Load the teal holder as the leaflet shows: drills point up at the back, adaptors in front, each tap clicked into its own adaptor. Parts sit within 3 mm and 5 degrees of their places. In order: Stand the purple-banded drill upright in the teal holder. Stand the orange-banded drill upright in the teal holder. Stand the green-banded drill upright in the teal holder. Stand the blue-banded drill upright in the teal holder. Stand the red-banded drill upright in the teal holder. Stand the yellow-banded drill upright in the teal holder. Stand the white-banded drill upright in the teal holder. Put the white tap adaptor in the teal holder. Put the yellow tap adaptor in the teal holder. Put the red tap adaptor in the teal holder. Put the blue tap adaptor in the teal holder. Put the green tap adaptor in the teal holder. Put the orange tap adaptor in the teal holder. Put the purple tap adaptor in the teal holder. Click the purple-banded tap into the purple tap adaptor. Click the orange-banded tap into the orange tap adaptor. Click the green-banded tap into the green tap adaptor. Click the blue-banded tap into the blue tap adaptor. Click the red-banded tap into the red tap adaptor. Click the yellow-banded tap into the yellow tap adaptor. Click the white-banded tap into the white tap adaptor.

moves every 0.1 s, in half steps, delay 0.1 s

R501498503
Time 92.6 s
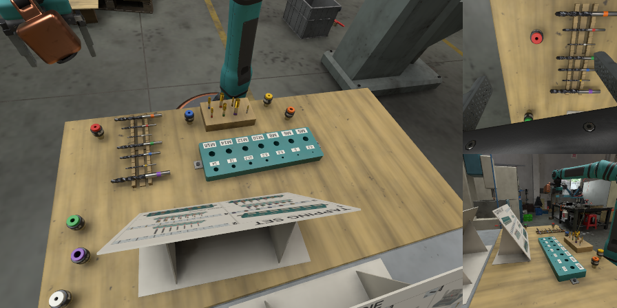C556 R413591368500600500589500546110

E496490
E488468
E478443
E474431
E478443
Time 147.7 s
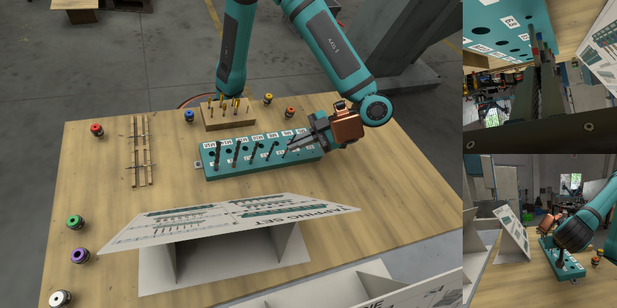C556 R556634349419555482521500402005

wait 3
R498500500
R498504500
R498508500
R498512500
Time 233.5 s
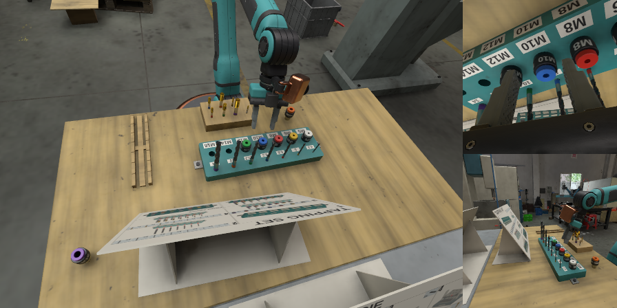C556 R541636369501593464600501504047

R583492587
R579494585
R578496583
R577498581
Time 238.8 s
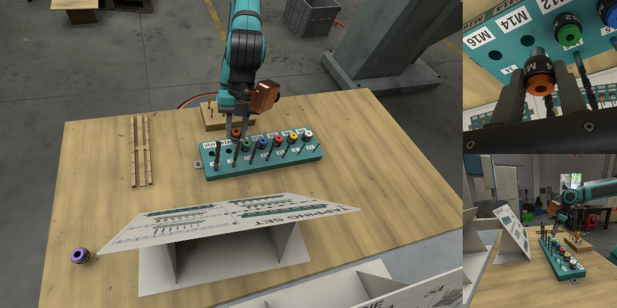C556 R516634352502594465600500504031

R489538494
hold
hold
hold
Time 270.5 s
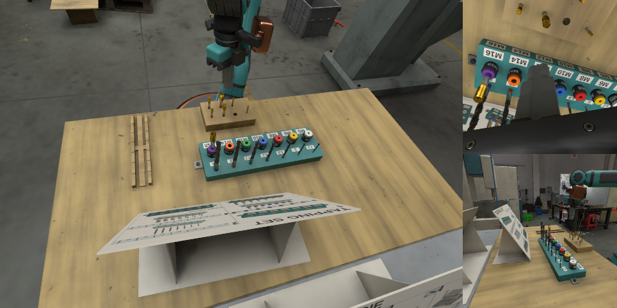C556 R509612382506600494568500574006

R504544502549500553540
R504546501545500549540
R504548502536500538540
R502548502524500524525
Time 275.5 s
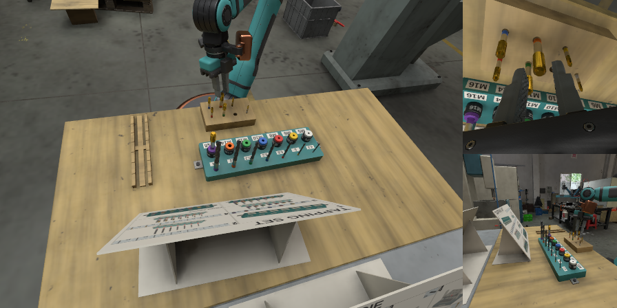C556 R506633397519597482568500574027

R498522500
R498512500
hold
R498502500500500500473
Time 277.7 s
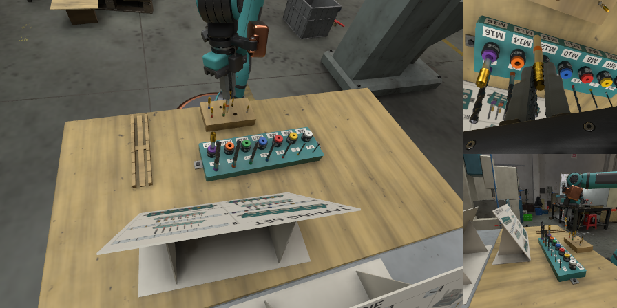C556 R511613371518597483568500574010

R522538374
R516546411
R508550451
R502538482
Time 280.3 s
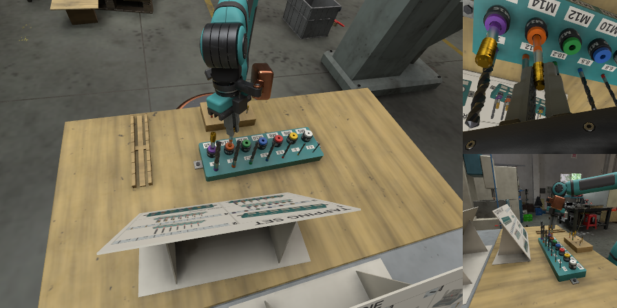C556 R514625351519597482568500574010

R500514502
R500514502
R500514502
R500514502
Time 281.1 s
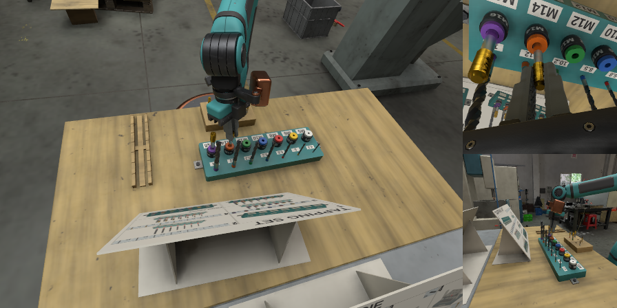C556 R514630351519597482568500574010

R498518502
R500498502500500500500
hold
hold
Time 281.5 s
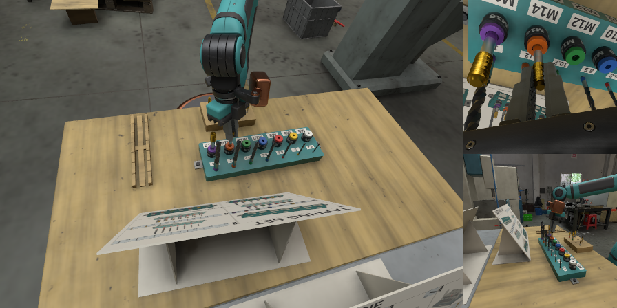C556 R514631351519596482568501574010

hold
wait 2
R498490502
R498486502
R498484502
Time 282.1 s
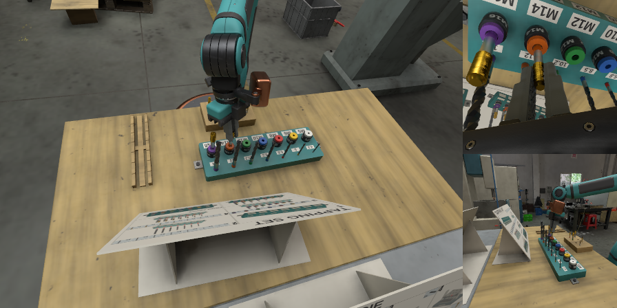C556 R515631351519597482568500574010

hold
hold
R500496502
hold
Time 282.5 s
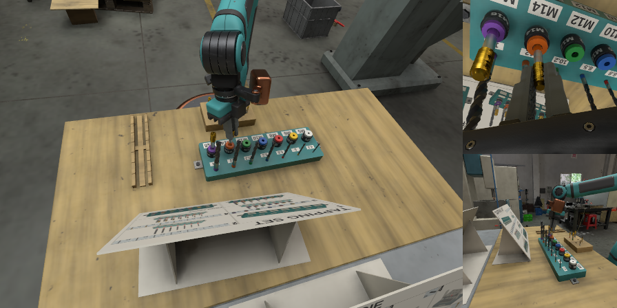C556 R514629351519597482568501574010

hold
R500504502
R500510502500500500514
hold
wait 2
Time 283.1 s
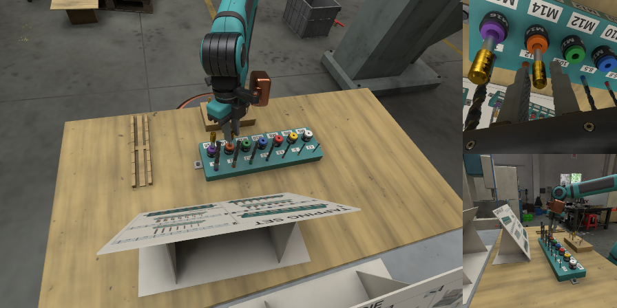C556 R514631351519597482568500574024

R500496502
R500474502
R498450508
R493440533
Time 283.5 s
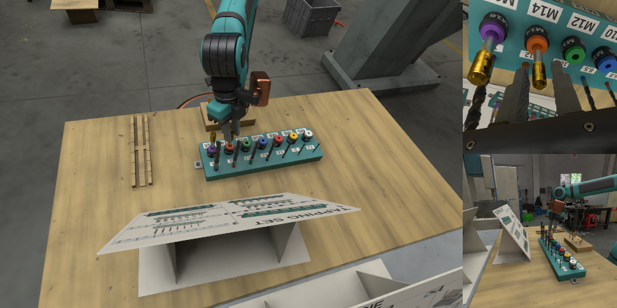C556 R514630351519597482568500574024

R488446565
R480466600
R477484624
R476500636
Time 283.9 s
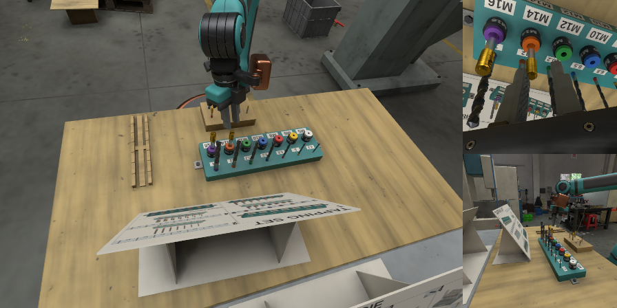C556 R513622358519596482568501574024

R475510638502500500500
R477520630
R478530616
R486540581
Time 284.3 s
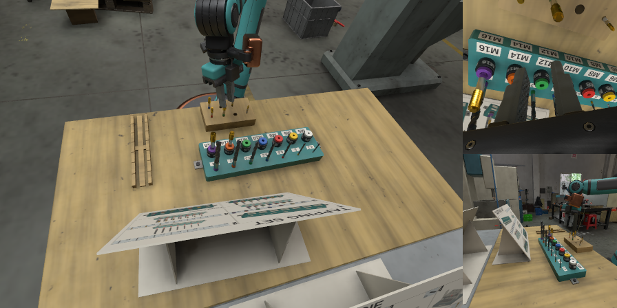C556 R509623379519596482568501574024

R491544547
R496536520
hold
hold
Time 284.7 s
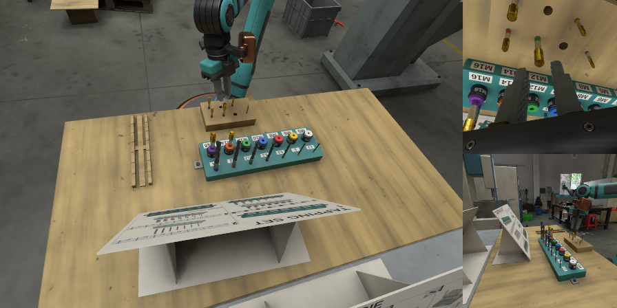C556 R508629389519596482568500574024

hold
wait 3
R498500498
R497500497
hold
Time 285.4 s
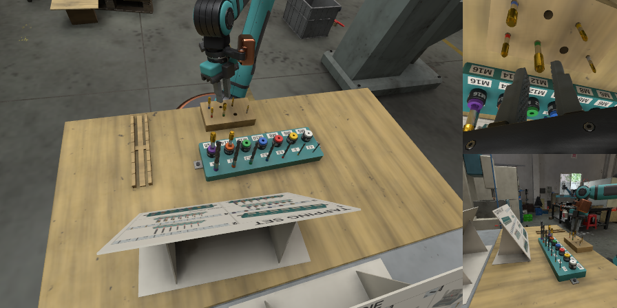C556 R507630389519597482568500574024

hold
hold
hold
R506510493
R513522488
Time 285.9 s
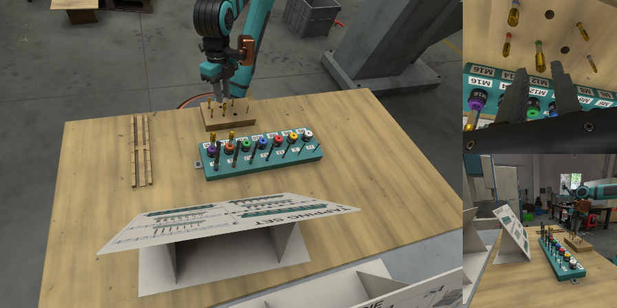C556 R507630389519597482568500574024

R513532487
R508538490
R503538495
R500534498
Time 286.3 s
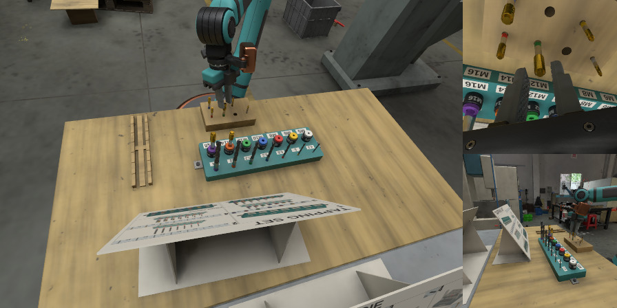C556 R509635387519597483568500574024

R500522500
hold
hold
R498500500500500500475
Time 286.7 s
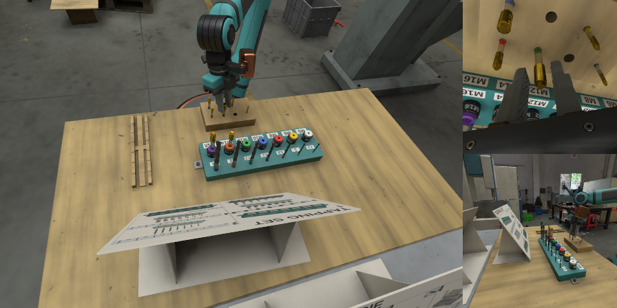C556 R509639387519597482568500574024

R498500500
hold
hold
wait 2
R498480500
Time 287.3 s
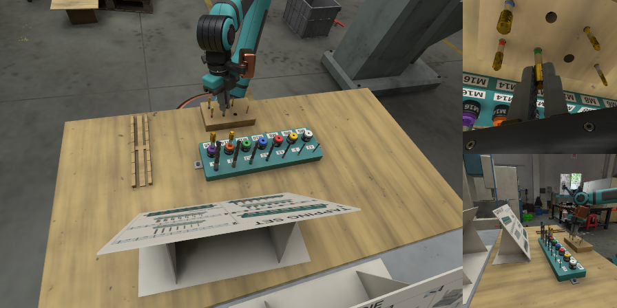C556 R509639387519597483568500574009

R498458500
R500438500
R501430496
R513430476
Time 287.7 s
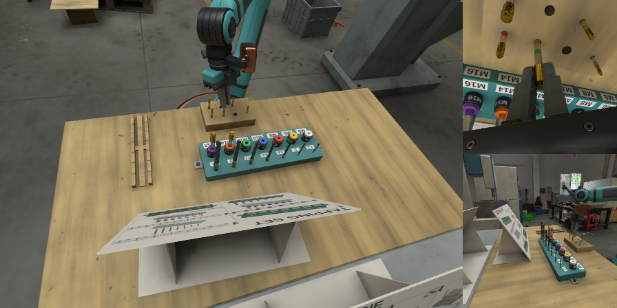C556 R509633387519597482568500574009

R527436449
R544448419
R556458397
R564468384
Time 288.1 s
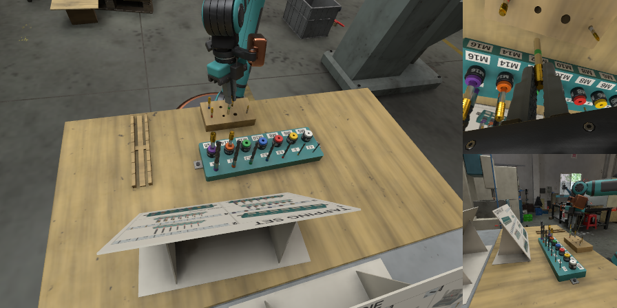C556 R513624379518597483568500574009

R566474380
R565486386
R557500399
R541518429
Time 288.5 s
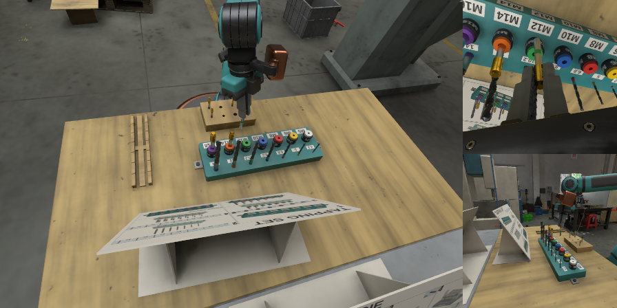C556 R523620362518597483568500574009

R522532460
R509528486
R503518497498500500500
hold
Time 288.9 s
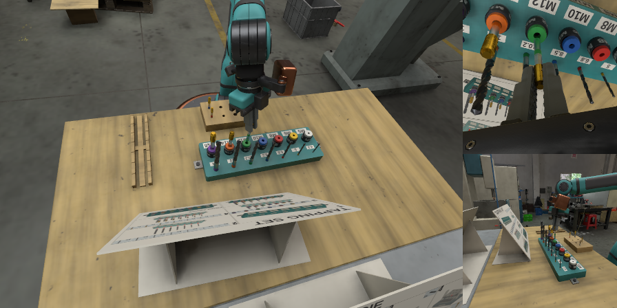C556 R527624355519597483568500574009

hold
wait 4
R499498504
hold
hold
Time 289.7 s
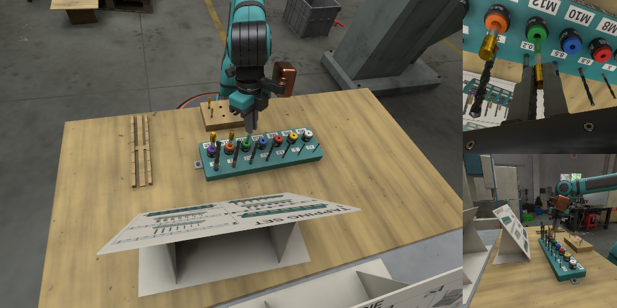C556 R527625355519597482568500574009

hold
R499500504
R499504504
R499508504
R499512504
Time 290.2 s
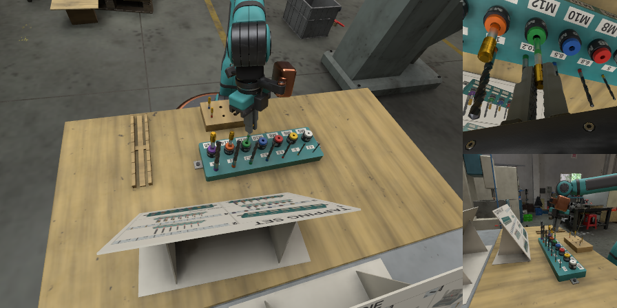C556 R527625355519597482568500574009

R500512502
R500514502
R500514502
R498516502
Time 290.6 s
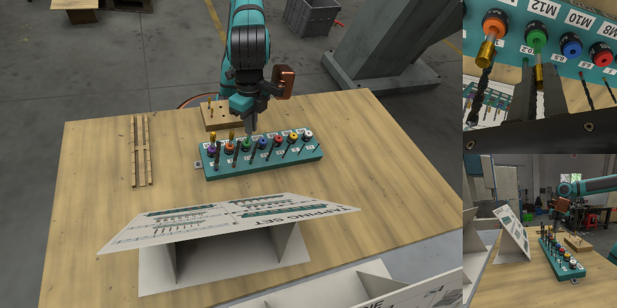C556 R527628355519597482568501574009

R498514502
R500514502
R500514502
R500514502
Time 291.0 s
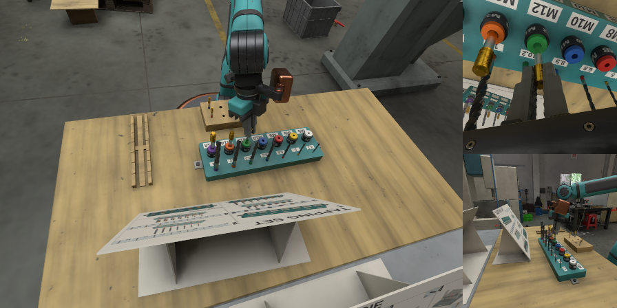C556 R527630355519597482568500574009

R500514502
R500514502
R500514502
R500516502
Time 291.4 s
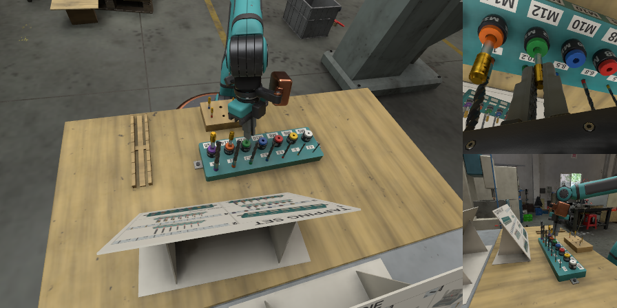C556 R527632355519597482568501574009

R500520502
R500498502
R500496502
hold
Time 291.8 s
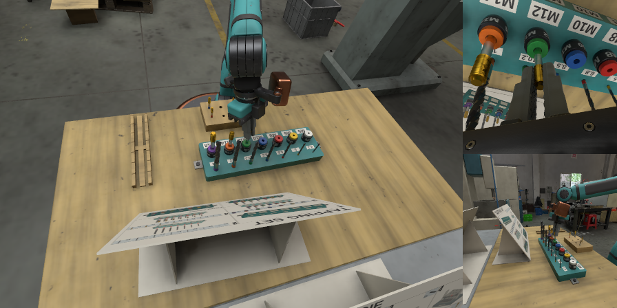C556 R527633355519596482568501574009

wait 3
R498490502
R497486503
R497486503
R499488504
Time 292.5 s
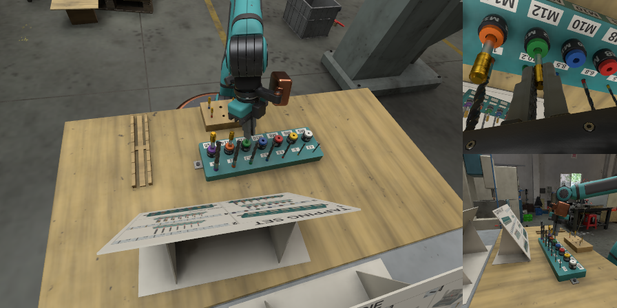C556 R527632355519597482568500574009

hold
hold
R500496502
hold
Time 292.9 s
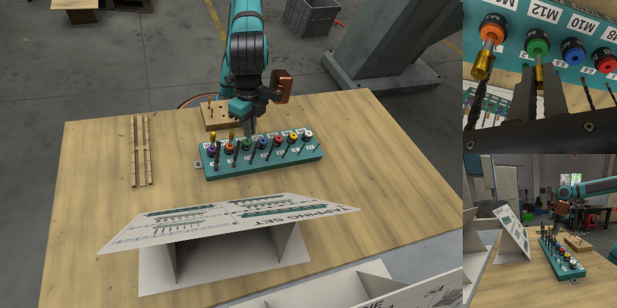C556 R527631355519597482568501574009

R500498502
R500504502
R500512502500500500514
hold
hold
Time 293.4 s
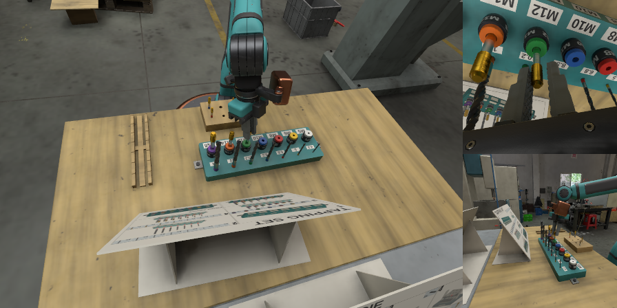C556 R527632355519597482568501574023

R498502502
R498496502
R498472502
R494448507
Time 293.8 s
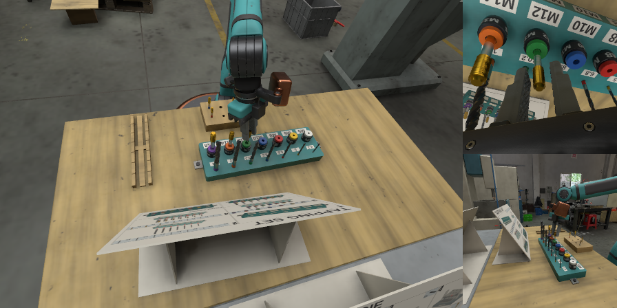C556 R527633355519597482568500574023

R477440530
R455448558
R433466586
R418484605
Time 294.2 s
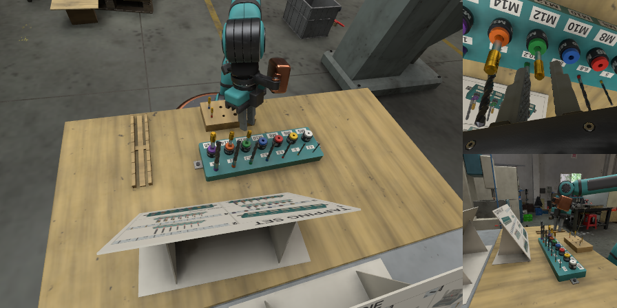C556 R523625360519597482568501574023

R412498614
R411504615
R413508612
R416508606
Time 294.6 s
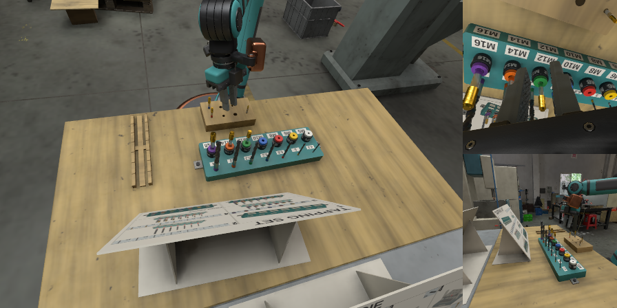C556 R510624376519596482567501574023

R422514599
R425520593
R436530580
R457542554
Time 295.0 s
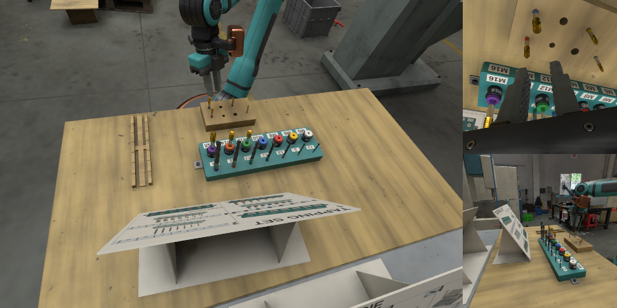C556 R498626391519596481568501574023

R477542529
R489532512502500500500
hold
hold
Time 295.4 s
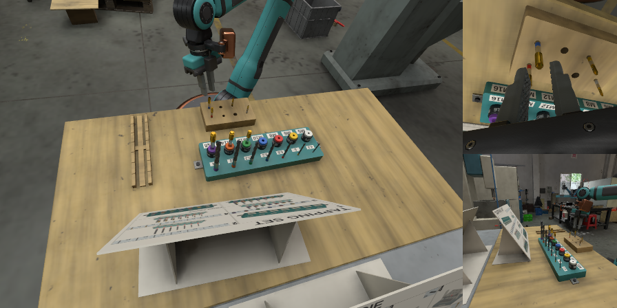C556 R495632396519596482568501574023

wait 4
R498500500
R496500499
hold
hold
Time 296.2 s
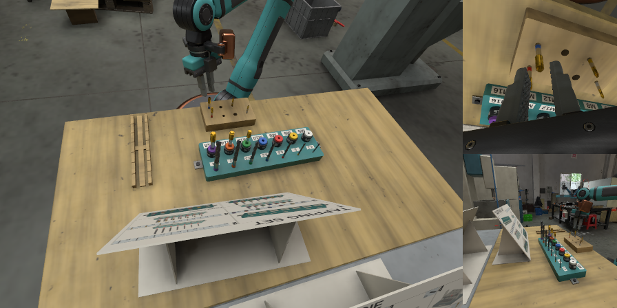C556 R495632396519597482568500574023

R498500500
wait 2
R506510493
R511522488
R511532486
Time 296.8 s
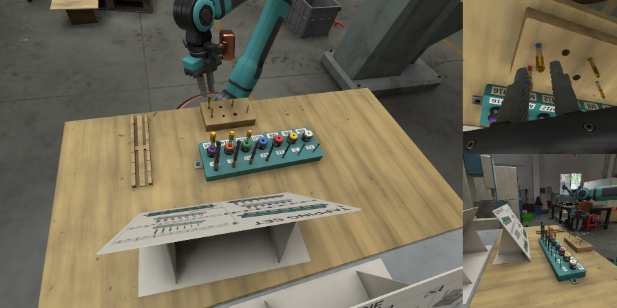C556 R495633396519597482568500574023

R508536492
R503536495
R500534498
R498524500
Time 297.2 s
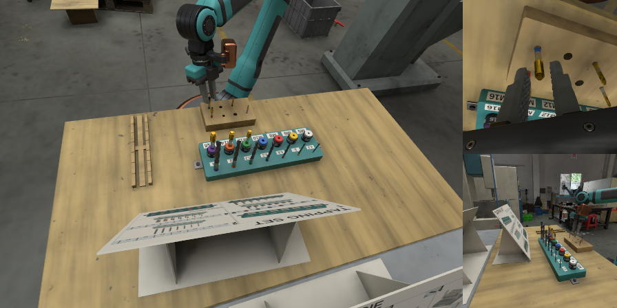C556 R496639394519597482568500574023

hold
hold
R498502500500500500477
hold
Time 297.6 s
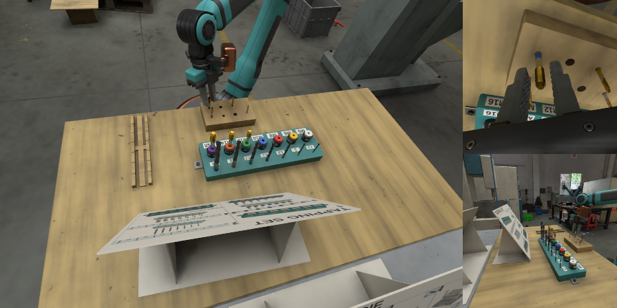C556 R496641394519597482568500574023

hold
hold
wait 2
R498476500
R498454500
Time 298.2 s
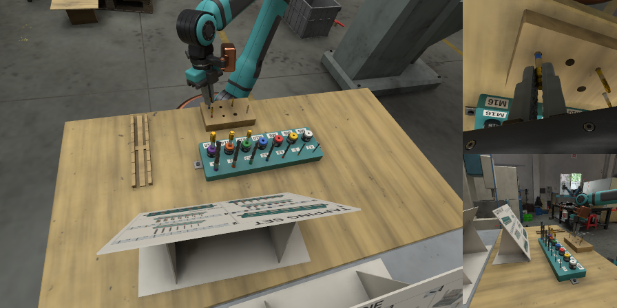C556 R496641394519597482568500574007

R500430500
R502422498
R525432481
R548446459
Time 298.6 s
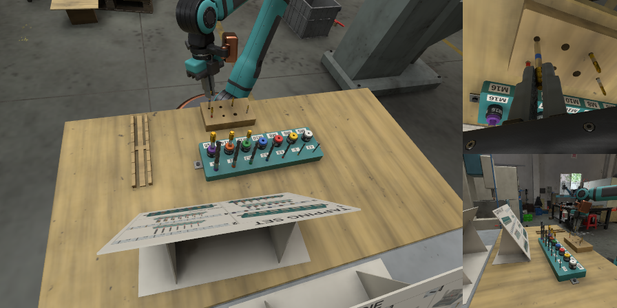C556 R497631394519597482568501574007

R570462441
R581472433
R587478430
R592482424
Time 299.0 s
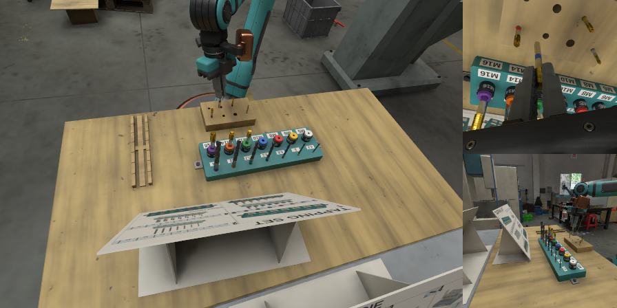C556 R505626387518597483568500574007

R599484421
R604484414
R611484409
R613488407
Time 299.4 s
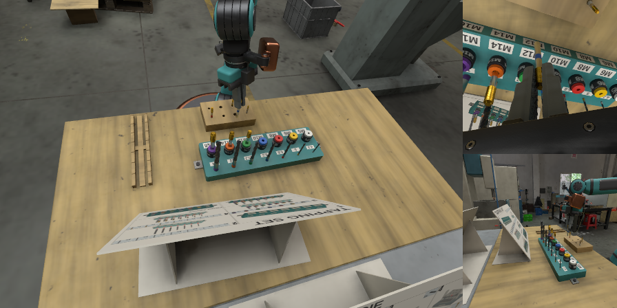C556 R521623374518597483568501574007

R613494409
R598508425
R567526450
R534534474
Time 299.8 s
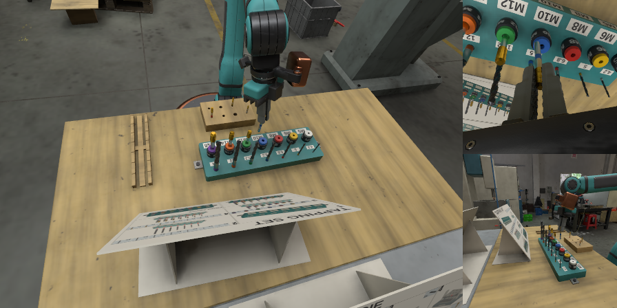C556 R537623360518597483568501574007

R512528492
hold
hold
hold
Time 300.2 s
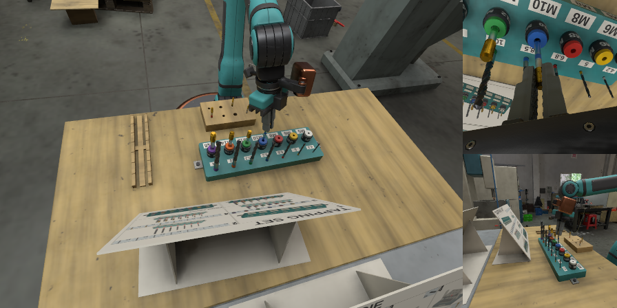C556 R540627358519597482568500574007

hold
R500498500
hold
hold
R502496502
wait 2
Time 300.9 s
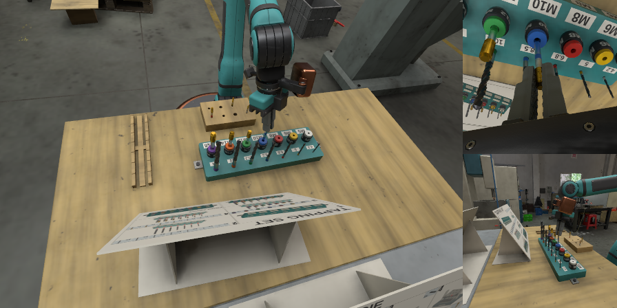C556 R540627358519597482568500574007

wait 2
R498500500
R498502500
R498506500
R500510502
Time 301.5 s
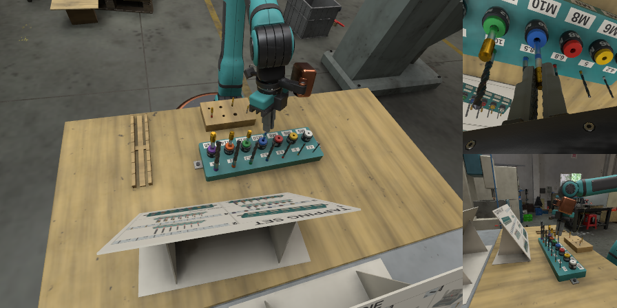C556 R540627358519597482568500574007

R500512502
R500514502
R500514502
R500514502
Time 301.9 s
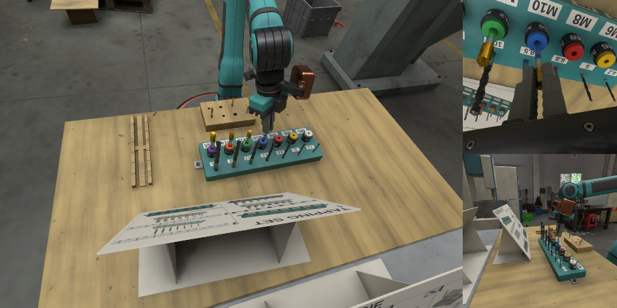C556 R540629358519597482568500574007

R500514502
R498514502
R498514502
R498514502
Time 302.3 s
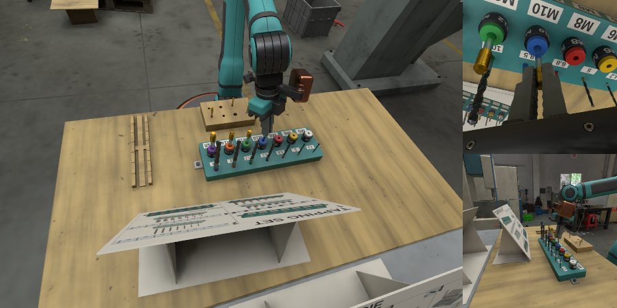C556 R540632358519597482568500574007

R500514502
R500514502
R500516502
R500516502
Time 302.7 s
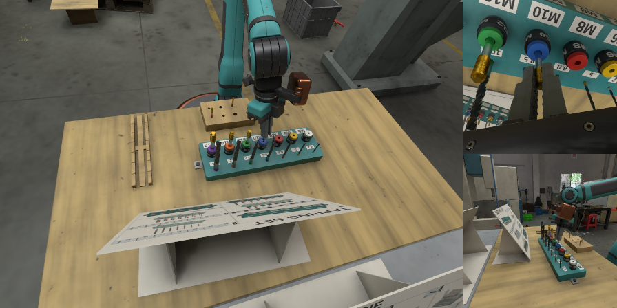C556 R540634358519597482568500574007

R500518502
R500522502
R500496500
hold
